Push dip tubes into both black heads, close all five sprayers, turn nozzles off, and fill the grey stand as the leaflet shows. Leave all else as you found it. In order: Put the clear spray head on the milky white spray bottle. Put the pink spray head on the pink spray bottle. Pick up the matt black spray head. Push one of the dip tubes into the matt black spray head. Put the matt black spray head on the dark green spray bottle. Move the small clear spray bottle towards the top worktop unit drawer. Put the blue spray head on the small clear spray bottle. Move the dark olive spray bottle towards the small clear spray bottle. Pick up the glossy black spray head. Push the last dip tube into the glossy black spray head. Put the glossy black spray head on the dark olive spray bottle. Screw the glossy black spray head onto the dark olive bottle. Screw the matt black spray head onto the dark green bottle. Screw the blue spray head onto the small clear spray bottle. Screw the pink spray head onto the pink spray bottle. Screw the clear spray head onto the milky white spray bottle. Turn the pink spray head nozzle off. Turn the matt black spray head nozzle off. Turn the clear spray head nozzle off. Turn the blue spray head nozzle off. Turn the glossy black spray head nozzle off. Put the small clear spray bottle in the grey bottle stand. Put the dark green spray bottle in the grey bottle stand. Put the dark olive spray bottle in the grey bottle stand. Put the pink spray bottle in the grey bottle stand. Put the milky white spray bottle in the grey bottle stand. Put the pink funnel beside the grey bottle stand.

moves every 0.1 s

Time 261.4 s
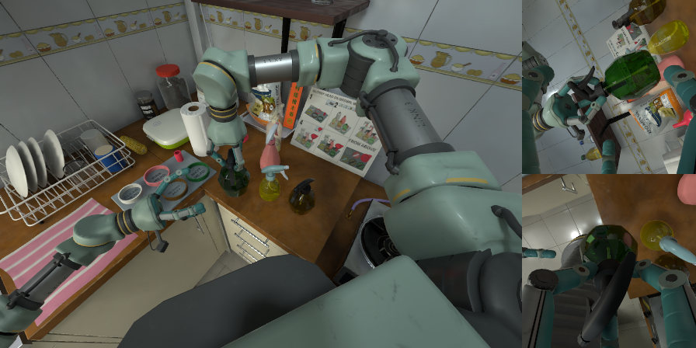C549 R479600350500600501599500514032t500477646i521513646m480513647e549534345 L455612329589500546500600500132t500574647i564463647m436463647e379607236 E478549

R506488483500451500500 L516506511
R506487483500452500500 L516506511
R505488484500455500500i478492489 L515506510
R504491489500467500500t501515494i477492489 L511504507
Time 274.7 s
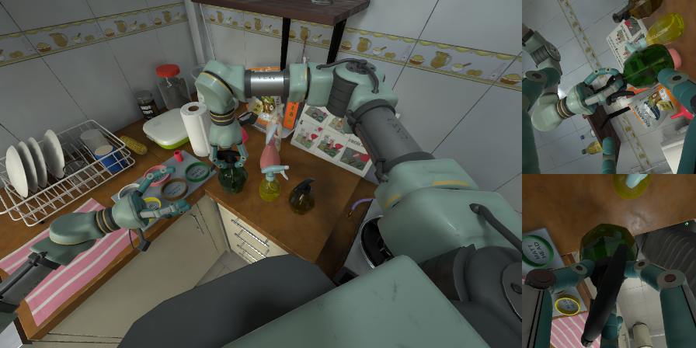C549 R476608359499600501512501401031t500473647i520512646m483511645e546547347 L445608328588500547500600500120t500568647i559466646m441466647e374603233 E478549

R486539550503476501500 L440471476
R486538550503476501500 L440471476
R487538548503477501500 L440471476
R488538544503479501500t501521490m512487492 L440471476
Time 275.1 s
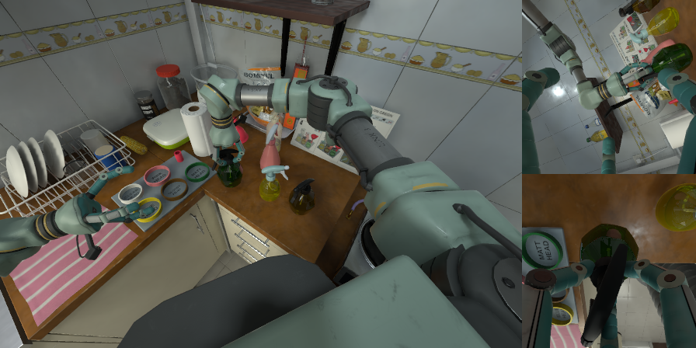C549 R470624378498600503542503409031t500473647i520512646m483511645e537554346 L422598319589501547500600500120t500568647i559466646m441466647e367594222 E478549

R491535534502483501500 L451476481
R495531520 L470484488
R499523508
R502516502t501521491m511487493
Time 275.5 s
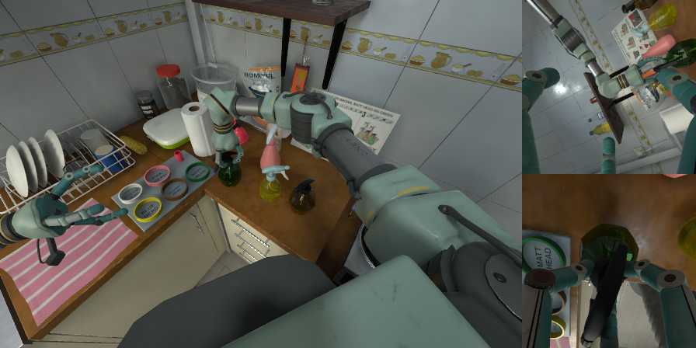C549 R469634385497600503552504415031t500473647i520512646m483510645e529561344 L411594316589500546500600500120t500568647i559466646m441466646e365588218 E478549

R502509499t501522491i484482489
R502503498501500500500t501522491
R502501498t501522490
Rt501522490m511487493
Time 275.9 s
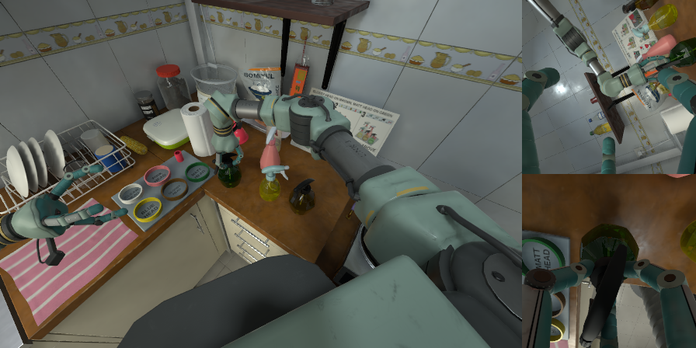C549 R468636385497600504552505415031t500473647i520512646m483510646e528563345 L411593316589500546500600500120t500568647i559466646m441466646e364588218 E478549

hold
hold
hold
hold
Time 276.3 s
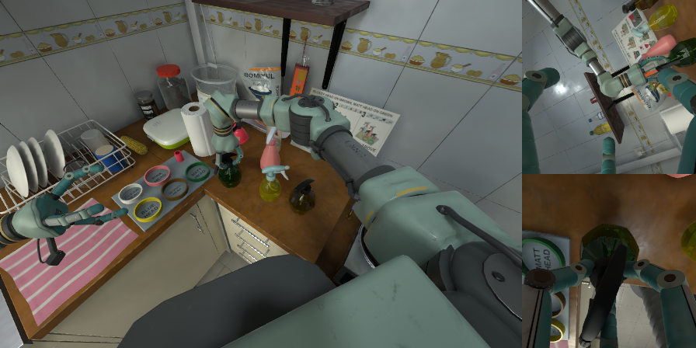C549 R468636385497600505552505415031t500473647i520511646m482510646e528563344 L411594316589500546500600500120t500568647i559466646m441466646e364588218 E478549

L503498499
L504499500
hold
Rt501522490m510487493
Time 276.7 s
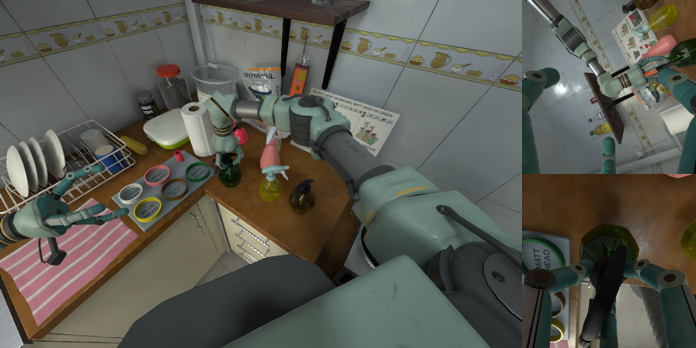C549 R468636385497600505552505415031t500473647i520511646m482510646e528563345 L412594316589500546500600500120t500568647i559466646m441466646e364588218 E478549

hold
hold
R502501499t501513495i491491495m506493496
Rt500501500i499499500m501499500
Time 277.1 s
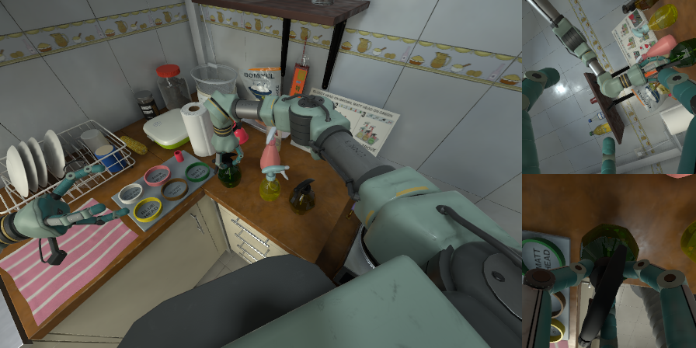C549 R468636386497600505552505415032t500472647i520512646m482510646e528563344 L412594316589500546500600500120t500568647i559466646m441466646e364588218 E478549

Rt500499500i501501500m499501500
Rt500498500i503501500m498501500
R503501499t500497500i504501500m497502500
Rt500494499i507504500m492505500
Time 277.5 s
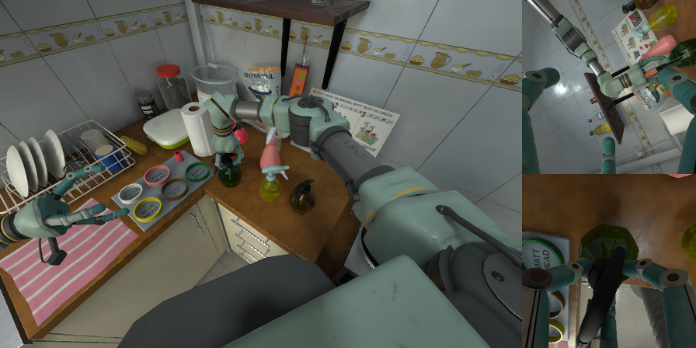C549 R468636385497600504552505415039t500468647i523513646m479512646e528563344 L412594316589500546500600500120t500568647i559466646m441466646e364588218 E478549

Rt500490499i509506500m487508500
Rt500495499m490506500
Rt500499500m494504501
Ri502501500
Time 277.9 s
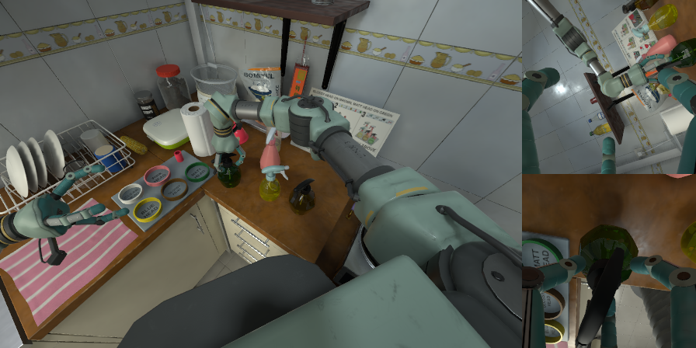C549 R468636385497600504552505415058t500462647i531518646m468519647e528563344 L412594316589500546500600500120t500568647i559466646m441466646e364588218 E478549

hold
hold
R503484497t500497500i504502501m497502500
R504469496t500492500i508504501m494504500
R505456496t500493500i507504500
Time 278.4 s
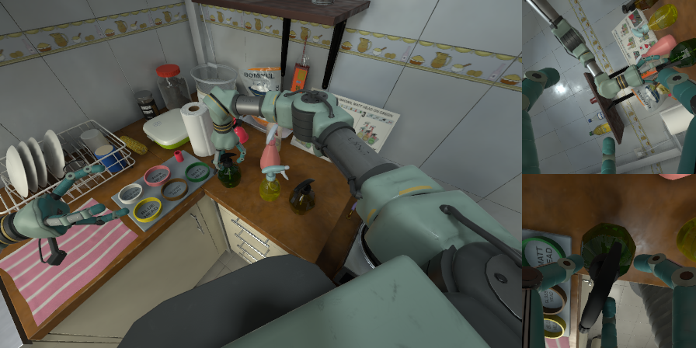C549 R469631385497600505552505415068t500458647i536521647m464521647e530560345 L412594316589500546500600500120t500568647i559466646m441466646e364588218 E478549

R504453496500498500500
R507458496500492500500
R510467496500483499500
R515480494500475499500
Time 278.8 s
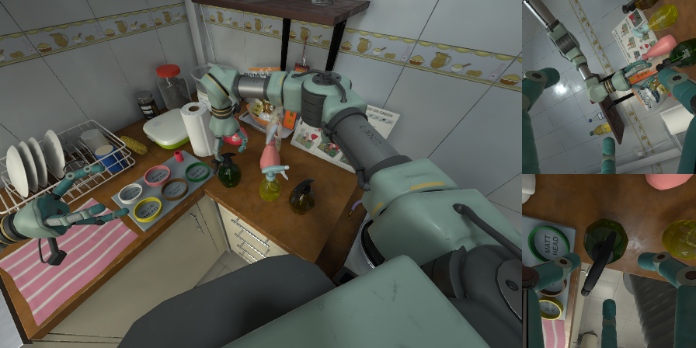C549 R471618384497600505562505422074t500455647i539523646m462522647e533551346 L412594316589500546500600500120t500568647i559466646m441466646e364588218 E478549

R518490493500469498500
R520496492500465498500e517497502
R520499492500464498500e516501502
R520499492500464499500e517501502
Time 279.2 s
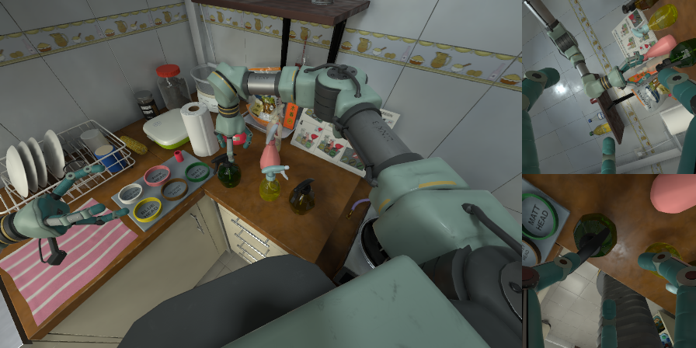C549 R476616382498600504585504447074t500455647i539523646m462523647e540549347 L412594316589500546500600500120t500568647i559466646m441466646e364588218 E478549

R520499492500464499500e517496501
R520499492500464499500e516495501
R520499492500464498500e515494500
R520500493500464498500e514496500
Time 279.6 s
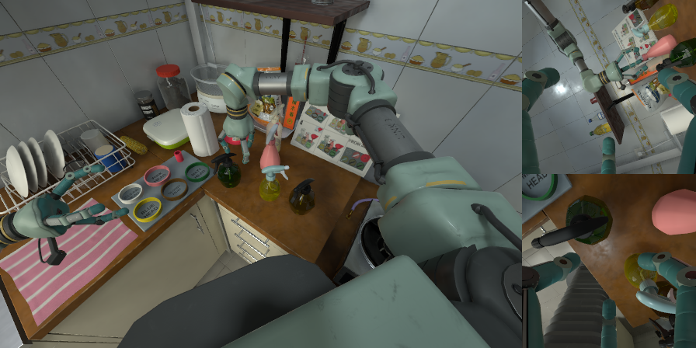C549 R483617379498600503600502492074t500455647i539523646m462523647e547547347 L412593316589500546500600500120t500568647i559466646m441466646e364588218 E478549

R520500493500464499500e515497500
R520499493500464499500
R520499492500464499500
R520499492500464499500
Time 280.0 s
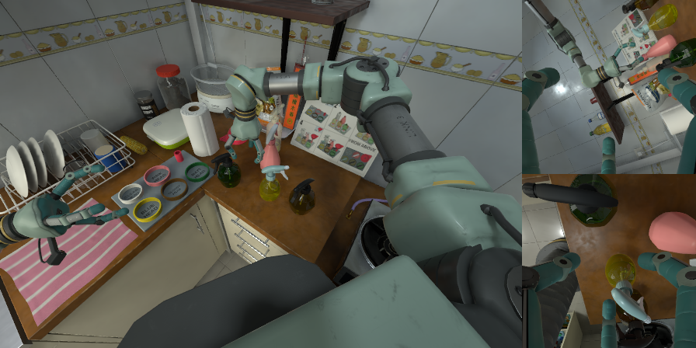C549 R489617377498600503594501534074t500455647i539523646m462523647e553545347 L412593316589500546500600500120t500568647i559466646m441466646e364588218 E478549

R520499492499464499500
R520499492499464499500
R520499492500464499500
R520500492500464499500
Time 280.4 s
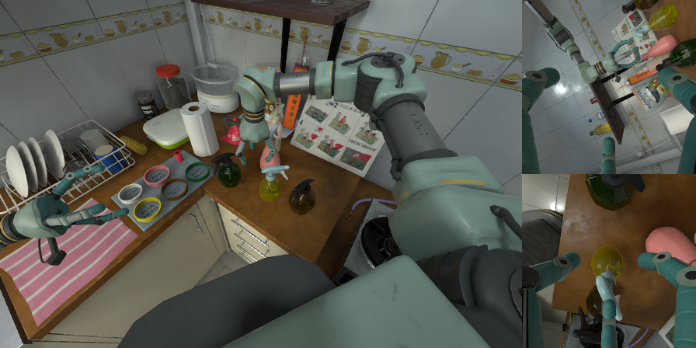C549 R495617375499600502572500570074t500455647i539523646m462523647e559543346 L412594316589500546500600500120t500568647i559466646m441466646e364588218 E478549

R520500492500464499500
R519499492499464499500
R519499492499464499500
R519499492499464499500
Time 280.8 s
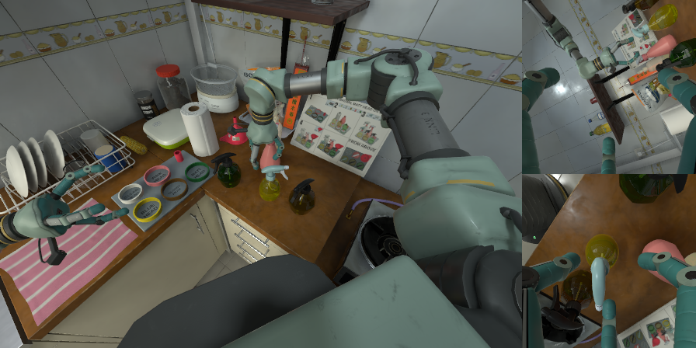C549 R500617373499600501542500591074t500455647i539523646m462523647e565541345 L412593316589500546500600500120t500568647i559466646m441466646e364588218 E478549

R520499493500464500500
R520499493500464500500
R519499493500466500500
R514500494499476499500
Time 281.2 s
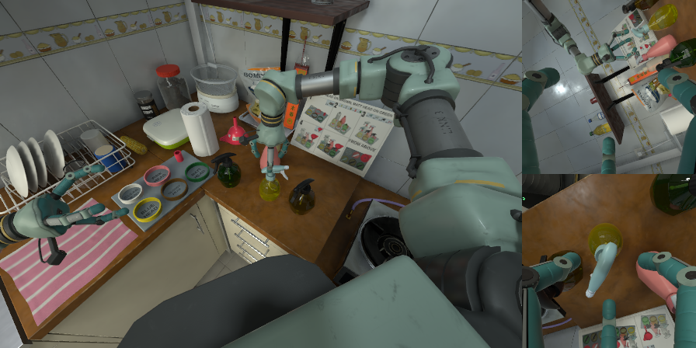C549 R507617370499600500497500600074t500455647i539523646m462523647e570540344 L412593316589500546500600500120t500568647i559466646m441466646e364588218 E478549

hold
R502499498500496500500
hold
hold
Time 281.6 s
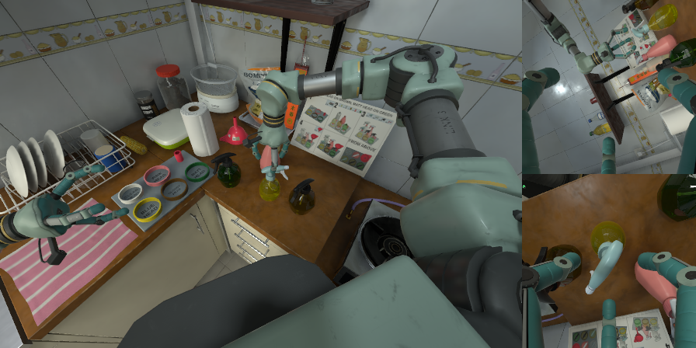C549 R508617370500600500490500600074t500455647i539523646m462523647e572539343 L412594316589500546500600500120t500568647i559466646m441466646e364588218 E478549

hold
R502514498500501500500
R502530498500503500500
R502540498
R502540499
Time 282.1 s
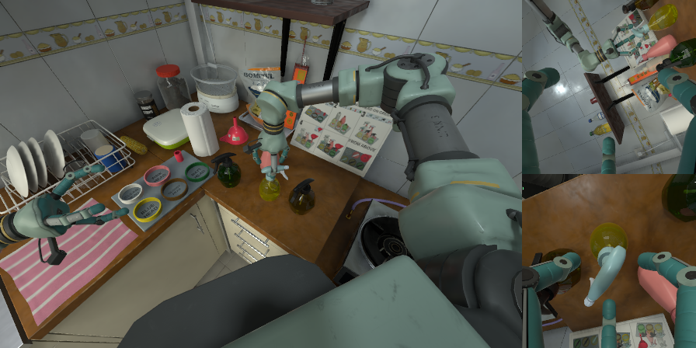C549 R508625370500600500492500600074t500455647i539523646m462523647e571544344 L412593316589500546500600500120t500568647i559466646m441466646e364588218 E478549

R501533499
R501526499
R501516499
hold
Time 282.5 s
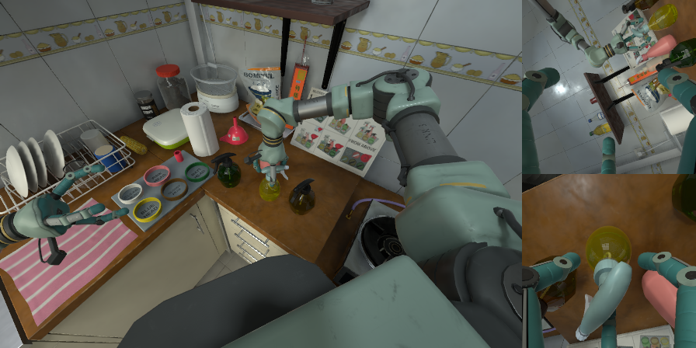C549 R508635370500600500493500600074t500455647i539523646m462523647e570550345 L412593316589500546500600500120t500568647i559466646m441466646e364588218 E478549

hold
hold
hold
Rt500505500i496497500m504497500
hold
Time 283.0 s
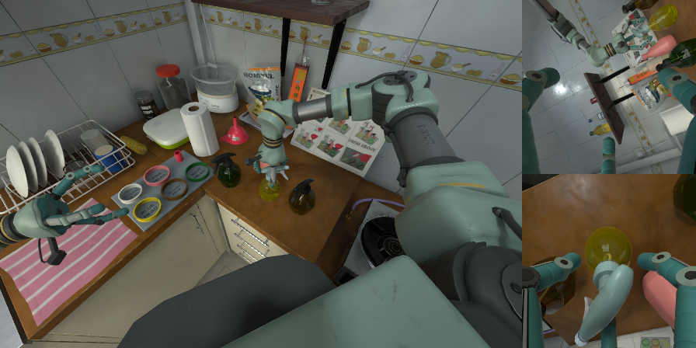C549 R508636370500600500493500600072t500456647i538522646m462522647e570550345 L412593316589500546500600500120t500568647i559466646m441466646e364588218 E478549

Rt500505500i496497500m504497500
Rt500505500i496498500m505497500
Rt500505500i496498500m505497500
Rt500505500i496498500m505497500
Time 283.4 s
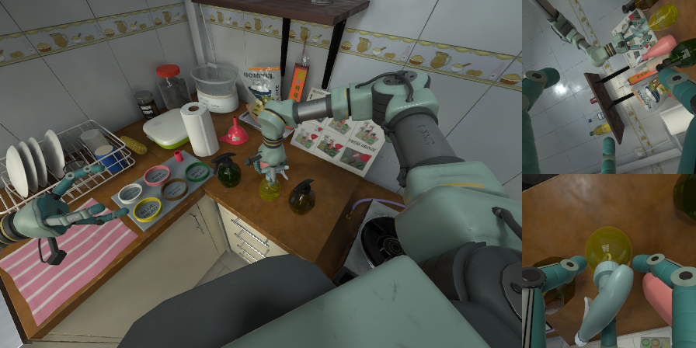C549 R508636370500600500493500600057t500464647i533519646m469518647e570550345 L412593316589500546500600500120t500568647i559466646m441466646e364588218 E478549

Rt500505500i496498500m505497500
Rt500505500i496498500m505497500
Rt500505500i496498500m505497500
Rt500505500i496498500m505497500
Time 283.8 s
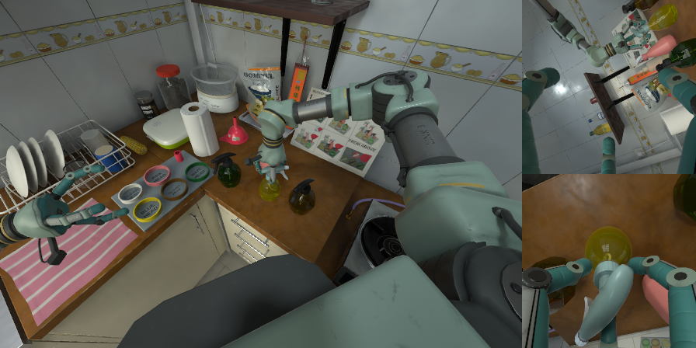C549 R508636370500600500493500600045t500470647i528516646m474515647e570550345 L412593316589500546500600500120t500568647i559466646m441466646e364588218 E478549

Rt500505500i496498500m505497500
Rt500505500i496498500m505497500
Rt500505500i496498500m505497500
Rt500505500i496498500m505497500
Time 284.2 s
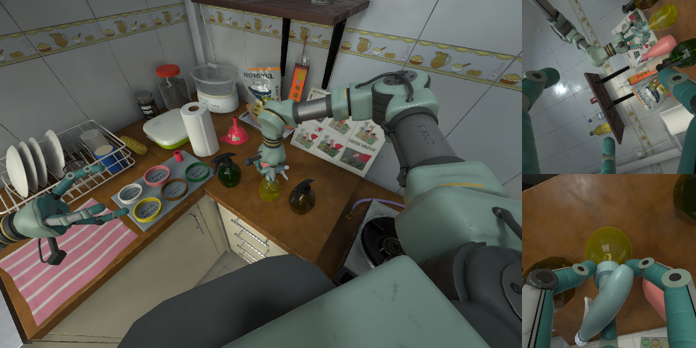C549 R508636370500600500493500600035t500476647i524514646m479512647e570550345 L412593316589500546500600500120t500568647i559466646m441466646e364588218 E478549

Rt500501500i496497500m501500500
Ri496497500
R501499499i496497500
Rt500505498i497498498m506496497
Rt500511496i490494495m514492494
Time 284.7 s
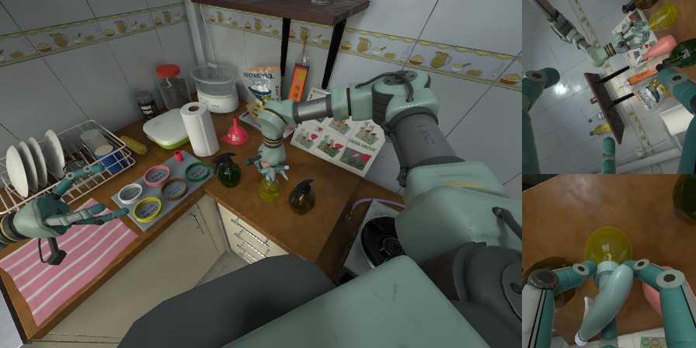C549 R508636370500600500493500600032t500476647i520512647m480512647e570550345 L412594316589500546500600500120t500568647i559466646m441466646e364588218 E478549

Rt500515494i485492492m518490491
hold
Rt500513495
Rt500512495
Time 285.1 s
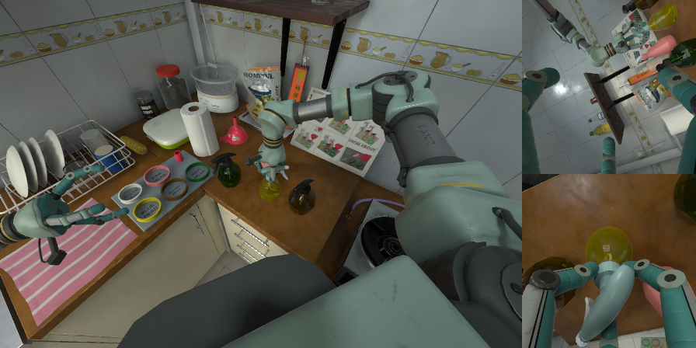C549 R509636369500600500493500600029t500478646i520512646m481511647e570550345 L412593316589500546500600500120t500568647i559466646m441466646e364588218 E478549

hold
hold
hold
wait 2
R501500499
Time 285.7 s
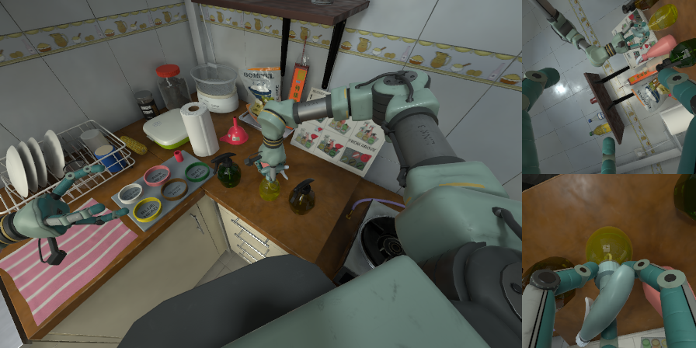C549 R509636369500600500493500600029t500478646i520512646m481511647e570550345 L412593316589500546500600500120t500568647i559466646m441466646e364588218 E478549

R501502499
R501504499
R501504499500504500500t500513494i484492492m517489491
R501504499500522500500t500515493i482491491m520488489
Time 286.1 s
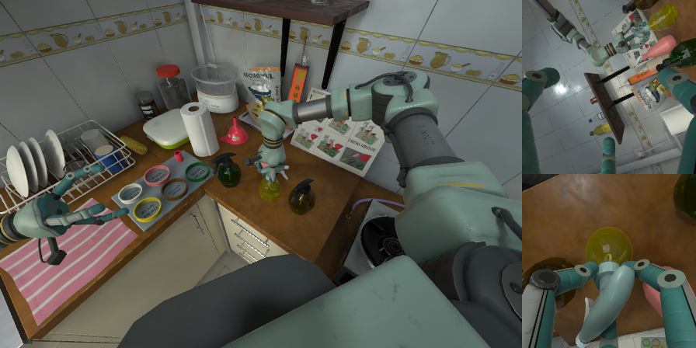C549 R508636370500600500494500600028t500478646i520511646m481511646e570551345 L412593316589500546500600500120t500568647i559466646m441466646e364588219 E478549

R501504499499542500500t500516493i480490490m522487488
R501504500499558500500t500517492i479489489m522486487
R501504500500565500500
R502504499500567499500i479490489
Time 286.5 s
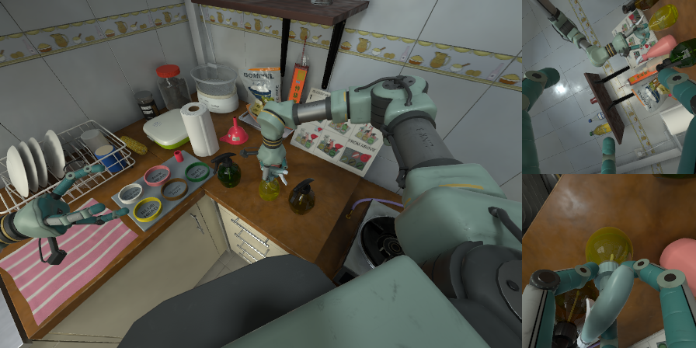C549 R508636370500600500547500588028t500479646i520511645m482511646e570553345 L412594316589500546500600500120t500568647i559466646m441466646e364588219 E478549

R502504499500568499500
R503504499500568500500
R503504500500568500500
R503504499500568500500
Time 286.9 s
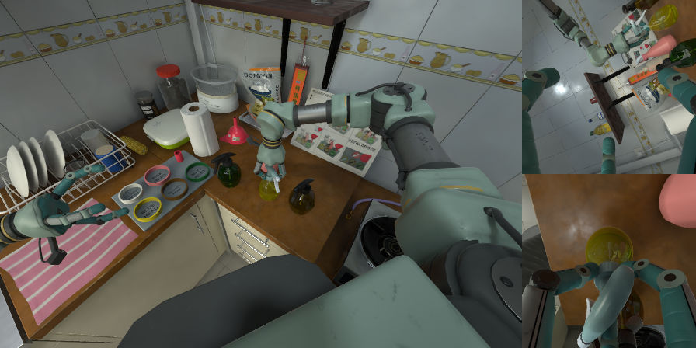C549 R508636370500600500595500530028t500479646i520511645m482511646e571557345 L412594316589500546500600500120t500568647i559466646m441466646e364588219 E478549

R503504499500568500500
R503504499500568500500
R503504499499568500500
R503504499499568500500
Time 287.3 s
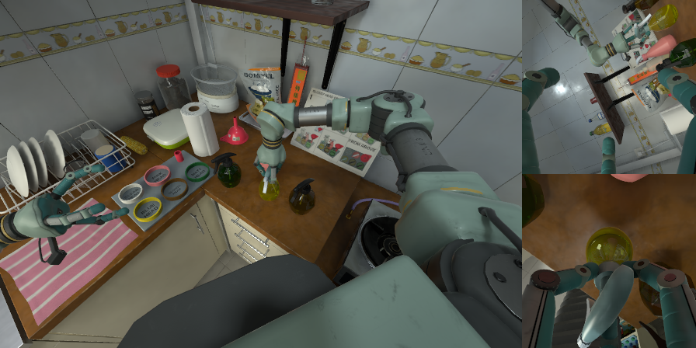C549 R508637370499600500589501454028t500479646i520511645m482511646e572561344 L412594316589500546500600500120t500568647i559466646m441466646e364588219 E478549

R503504499499568500500i478491489m521486488
R503504499500568499500
R504504499499568499500
R503504498499568499500
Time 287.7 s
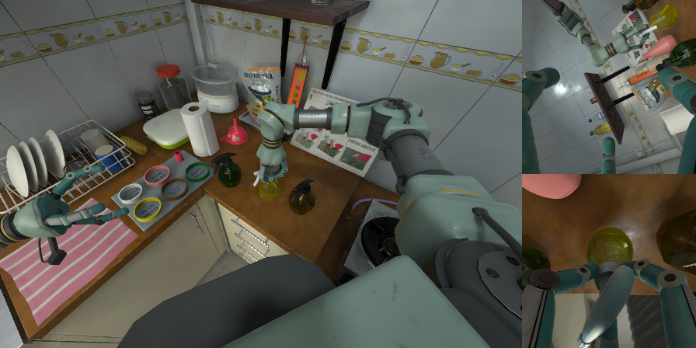C549 R508637370500600500531500405028t500479646i520511645m482511646e573565343 L412593316589500546500600500120t500568647i559466646m441466646e364588219 E478549

R503504498499568500500
R503504498500568500500
R503504498500567500500
R503504498499567499500
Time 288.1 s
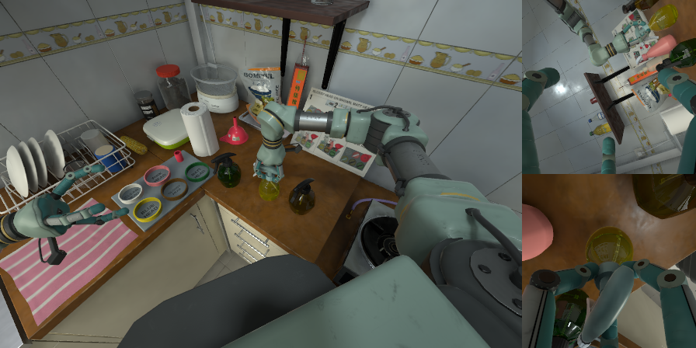C549 R508637370499600500456500410028t500479646i520511645m482511646e573569342 L412593316589500546500600500120t500568647i559466646m441466646e364588218 E478549

R503504498499568499500
R502504498499568500500
R502504498500568500500i477492489m521485488
R502504498500568500500
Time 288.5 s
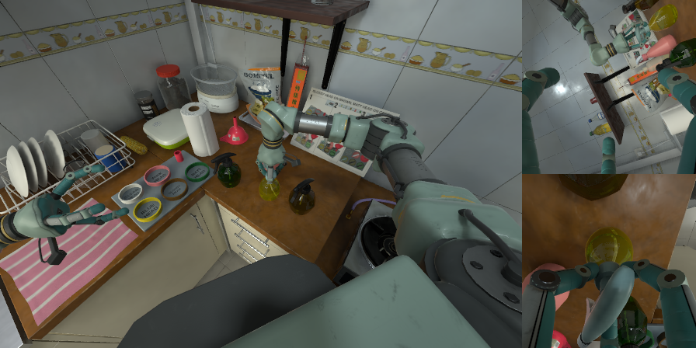C549 R508637370500600500406500467028t500479646i520511645m481511646e573575341 L412593316589500546500600500120t500568647i559466646m441466646e364588218 E478549

R502503498499564500500
R502500498499546500500
R502497498499526500500
R501491498
